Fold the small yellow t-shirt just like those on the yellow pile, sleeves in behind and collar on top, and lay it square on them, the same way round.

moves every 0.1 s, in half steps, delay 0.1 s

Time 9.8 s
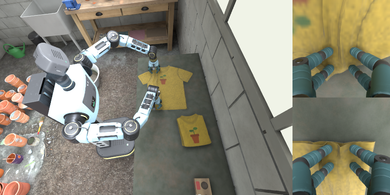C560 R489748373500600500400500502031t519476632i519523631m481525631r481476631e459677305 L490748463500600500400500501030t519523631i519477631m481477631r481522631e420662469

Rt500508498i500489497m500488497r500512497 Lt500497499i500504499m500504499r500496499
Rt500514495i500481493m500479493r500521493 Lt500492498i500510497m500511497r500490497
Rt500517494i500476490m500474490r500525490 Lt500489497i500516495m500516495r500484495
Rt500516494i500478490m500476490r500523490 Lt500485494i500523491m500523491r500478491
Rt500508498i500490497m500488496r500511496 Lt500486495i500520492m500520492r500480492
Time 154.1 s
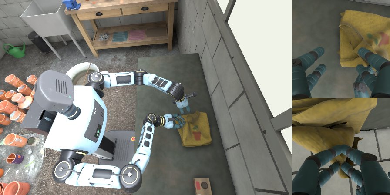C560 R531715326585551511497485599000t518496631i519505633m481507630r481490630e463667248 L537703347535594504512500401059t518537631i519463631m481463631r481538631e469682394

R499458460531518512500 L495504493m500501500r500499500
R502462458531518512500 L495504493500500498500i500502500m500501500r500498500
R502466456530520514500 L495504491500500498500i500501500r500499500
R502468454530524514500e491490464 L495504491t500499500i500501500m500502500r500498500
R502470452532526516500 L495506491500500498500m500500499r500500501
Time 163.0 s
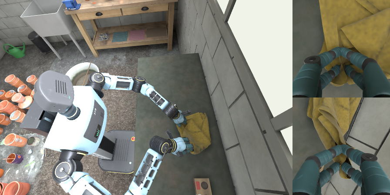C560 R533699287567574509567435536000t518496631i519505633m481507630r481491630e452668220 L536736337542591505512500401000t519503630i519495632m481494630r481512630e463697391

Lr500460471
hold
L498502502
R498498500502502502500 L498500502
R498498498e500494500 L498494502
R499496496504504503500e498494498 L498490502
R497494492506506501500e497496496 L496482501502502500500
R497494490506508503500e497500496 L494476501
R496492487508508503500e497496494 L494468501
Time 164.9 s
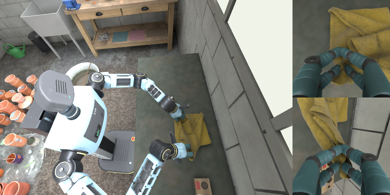C560 R529691279560579508579439508000t518496631i519505633m481507630r481491630e449665216 L530711338544590506503505400000t519503630i519495632m481494630r481511630e466689395

R478468485509514509500 L475438509506510501500e509472509
R476466487509514509500 L473438508506508499500
R474466486509514507500 L472438510506508499500
R473464488509514507500 L470436510504508499500
R471464490509514509500 L471438508504510501500e509462509
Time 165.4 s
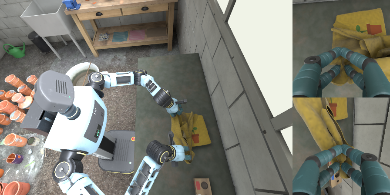C560 R524684275556582508583444495000t518496631i519505633m481507630r481491630e448663214 L525698340545589506496509401000t519503630i519495632m481494630r481511630e467684397

R471462492509514509500 L469438506504510501500e508454515
R471464494509514509500 L471440506506510499500e508444517
R470464496507512507500 L469440504506510499500e506446517
R468464496505512505500 L469440502506510499500e507440511
R466462495505512505500 L467440502506510501500e505442511
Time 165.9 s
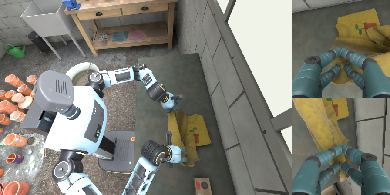C560 R518677274552585508585450484000t518496631i519505633m481507630r481491630e447660213 L518685341546589506488513402000t519503630i519495632m481494630r481511630e469673400

R464460495505510505500 L466440501506510499500e503440508
R464460495505510505500e496480497 L464440501506510499500e501442510
R462460497503510504500e495476495 L463440503506510499500e495440509
R460458497503510504500 L464440501506510499500e495438509
R456458496505510505500 L462442501506510499500e493440509
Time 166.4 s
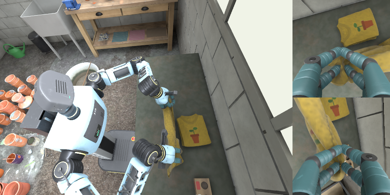C560 R511668273550586507585453475000t518496631i519505633m481507630r481491630e446655212 L511672341547588507481518403000t519503630i519495632m481494630r481511630e469660403

R456458494505510507500 L462440501504510501500e491442507
R456458494505510507500 L462442499504510501500e492446501
R458458494503510504500 L462444499504510501500e490448501
R458460496503510504500e490474497 L464450497506510499500e490452501
R462464497503508504500e487468494 L466454497506508499500e488454500
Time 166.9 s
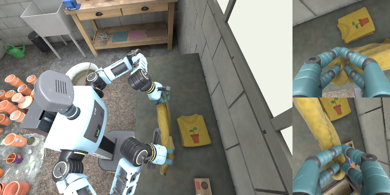C560 R502660272547588506584457467000t518496631i519505633m481507630r481491630e444651211 L504660341548587507474522406000t519503630i519495632m481494630r481511630e466648404

R466466497503508504500e485470494 L470460498504508499500e488458500
R470472496504506503500e487476494 L474466499e488464500
R474476497504506503500e489480494 L478470499502506500500e490470501
R478480497e488480496 L480476499502504500500e490474501
R482484500e490482497 L484480500502504500500e490476501
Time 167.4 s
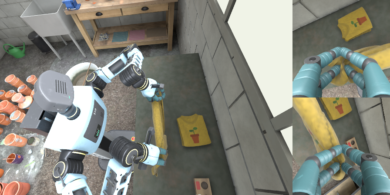C560 R496654271546589507584460462000t518496631i519505633m481507630r481491630e441645210 L498653341549587507470524408000t519503630i519495632m481494630r481511630e464640404

R486488500500502502500e492488499 L488486500e492480503
R490492501 L492490501e492484503
Le494488501
R496498499
hold
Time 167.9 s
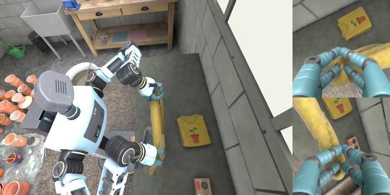C560 R494652271545589506584461462000t518496631i519505633m481507630r481491630e440644210 L497651341549587507469524408000t519503630i519495632m481494630r481511630e462637405

hold
hold
R498498502
hold
hold
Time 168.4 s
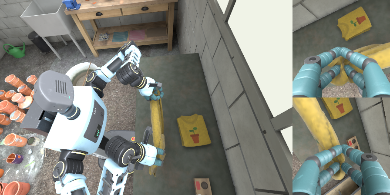C560 R494652271545589506584461462000t518496631i519505633m481507630r481491630e440643210 L497651341549587507469524408000t519503630i519495632m481494630r481511630e462637405

hold
hold
hold
hold
hold
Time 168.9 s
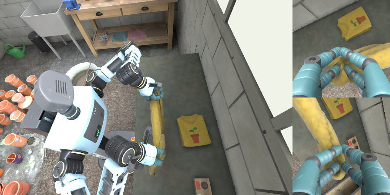C560 R494652271545589506584461462000t518496631i519505633m481507630r481491630e440643210 L497651341549587507469524408000t519503630i519495632m481494630r481511630e462637405

hold
hold
hold
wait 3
B499505501
B496515502
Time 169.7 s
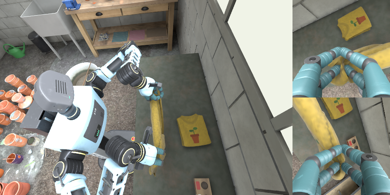C560 R494652271545589506584461462000t518496631i519505633m481507630r481491630e440643210 L497651341549587507469524408000t519503630i519495632m481494630r481511630e462637406

B494526503
B491536505
B489545506
B487553507
B485558508
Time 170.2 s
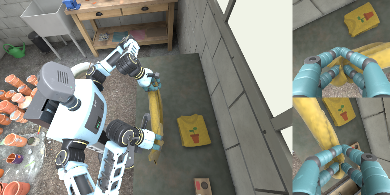C560 R492652290545589507584461463000t518496631i519505633m481507630r481491630e439643232 L494651360549587508471524407000t519503630i519495632m481494630r481511630e457637428

B484563509
B483566509
B483567509
B484566509
B485564509
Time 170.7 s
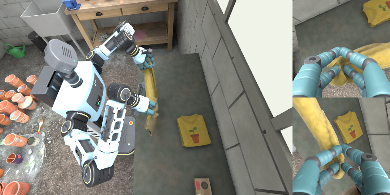C560 R487652328545589508585461466000t518496631i519505633m481507630r481491630e436643269 L487651398549587509474524407000t519503630i519495632m481494630r481511630e447637465

B485559508
B486553507
B489546506
B491537505
B493527504
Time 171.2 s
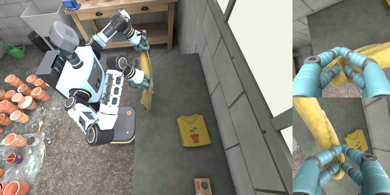C560 R482652361544589509586460468000t518496631i519505633m481507630r481491630e432644297 L479651431549587510476524406000t519503630i519495632m481494630r481511630e439637493

B496517502
L497498492
hold
hold
hold
